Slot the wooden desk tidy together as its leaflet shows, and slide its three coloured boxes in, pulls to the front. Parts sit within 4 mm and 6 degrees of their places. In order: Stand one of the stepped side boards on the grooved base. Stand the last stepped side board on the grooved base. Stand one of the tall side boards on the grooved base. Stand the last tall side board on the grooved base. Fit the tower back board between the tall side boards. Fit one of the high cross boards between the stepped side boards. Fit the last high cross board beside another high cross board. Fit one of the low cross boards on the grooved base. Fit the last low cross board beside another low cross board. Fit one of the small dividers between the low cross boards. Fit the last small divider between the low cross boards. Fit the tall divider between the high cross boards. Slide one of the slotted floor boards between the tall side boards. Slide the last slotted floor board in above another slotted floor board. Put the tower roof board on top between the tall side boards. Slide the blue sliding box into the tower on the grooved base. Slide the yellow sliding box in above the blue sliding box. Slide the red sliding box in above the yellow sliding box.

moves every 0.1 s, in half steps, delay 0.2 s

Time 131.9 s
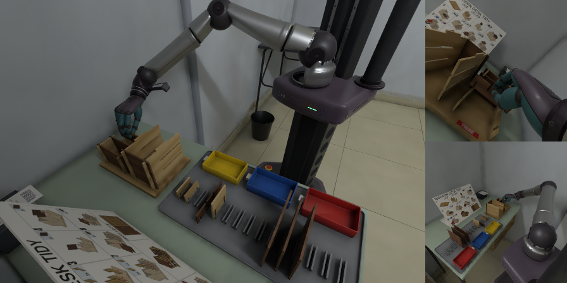C542 R422616398488589457469455416000t519550619i521565627m504561626r490540566l478539560e507536459

R502502498500498500500
R500506498
R500518498500498498500
R500528500
R502534500
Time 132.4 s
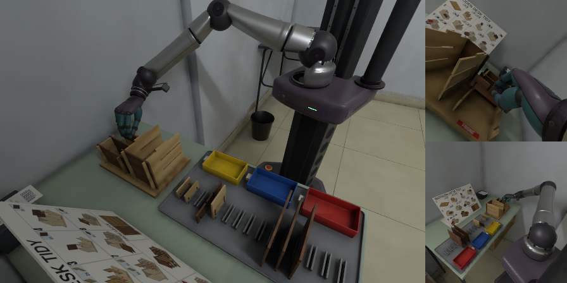C542 R421617398489589457469455416000t519550619i521565627m504561626r490540566l478539560e506537459

R502530502
hold
R504508499
hold
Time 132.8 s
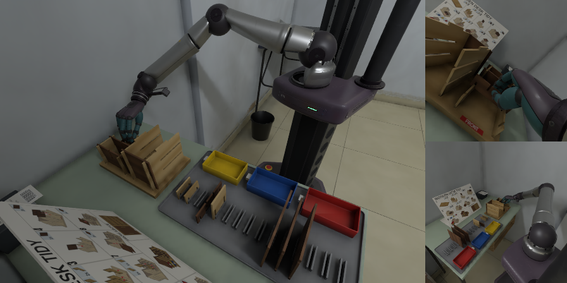C542 R421622398490589457469456416000t519550619i521565627m504561626r490540566l478539560e505541458

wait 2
R502500500
R500502500502500500500
R500504498
hold
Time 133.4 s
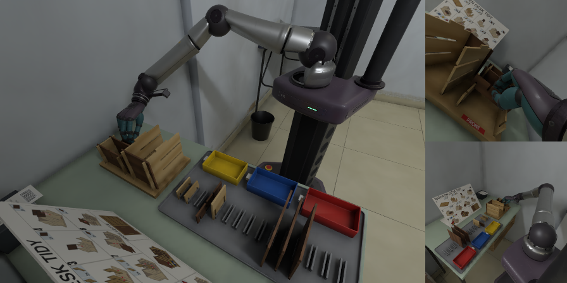C542 R421623398489589457469456416000t519550619i521565627m504561626r490540566l478539560e505542458

R504500499
R504500501500500502500
R507500503
R507500503
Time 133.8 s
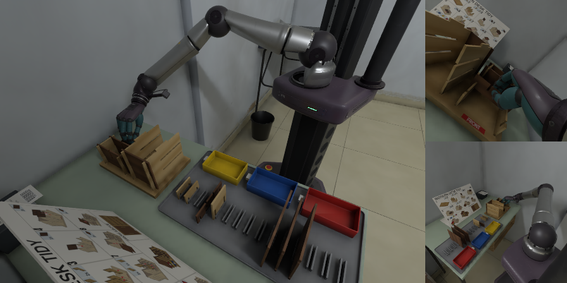C542 R421623398490590457469456416000t519550619i521565627m504561626r490540566l478539560e505542458

hold
hold
R502498500
R500500498
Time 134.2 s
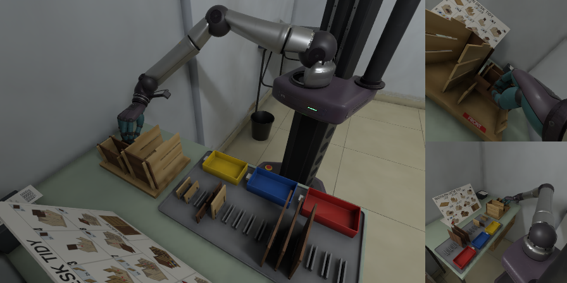C542 R422624398489590457469456416000t519550619i521565627m504561626r490540566l478539560e505542458

hold
R502502498
hold
hold
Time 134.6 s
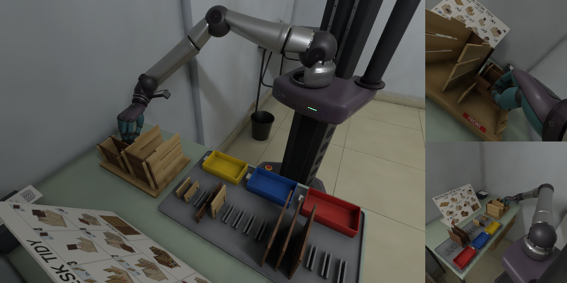C542 R421624398489590457469456416000t519550619i521565627m504561626r490540566l478539560e505542458

hold
R502510500
R504522501500502502500
R504524501
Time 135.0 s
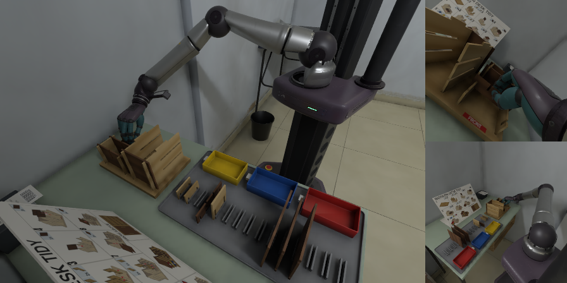C542 R421625398489590457469456416000t519550619i521565627m504561626r490540566l478539560e505542458

R504518501
R502510500
hold
hold
